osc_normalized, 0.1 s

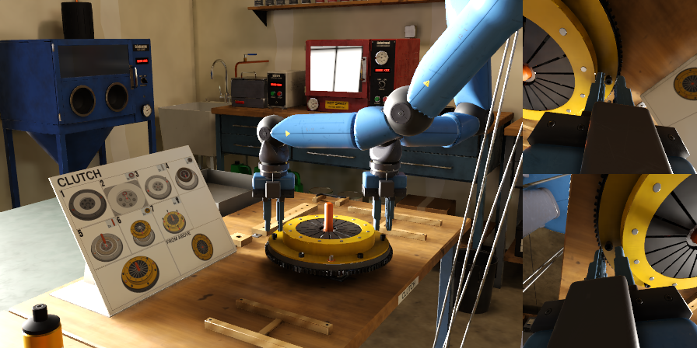R 273 -75 921, 0 0 -100, 100 -4 0, 17. L 529 -67 922, 0 0 -100, 100 -4 0, 18. Base. Camera 516 1194 1343, 3 -97 -23, -100 -3 -1

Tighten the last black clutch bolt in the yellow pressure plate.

[0.001, 0.001, -0.036, 0.000, 0.001, 0.006, 0.64, 0.000, -0.002, -0.034, 0.000, 0.001, 0.007, 0.62, 0.000, 0.000, 0.000]
